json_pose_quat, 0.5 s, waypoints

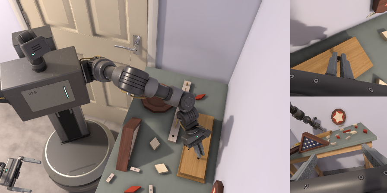R 470 -139 103, 46 89 -7, 88 -47 -11, 110. L 609 583 78, 59 15 -80, 25 -97 0, 9. Base. Camera 1008 168 1232, -55 20 -81, 34 94 0
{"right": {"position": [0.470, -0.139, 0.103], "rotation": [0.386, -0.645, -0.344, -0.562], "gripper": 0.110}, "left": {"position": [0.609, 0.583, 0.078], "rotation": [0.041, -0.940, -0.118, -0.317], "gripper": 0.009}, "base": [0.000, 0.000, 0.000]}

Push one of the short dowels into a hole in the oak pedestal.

{"left": {"position": [0.609, 0.581, 0.069], "rotation": [0.040, -0.940, -0.120, -0.317], "gripper": 0.000}}
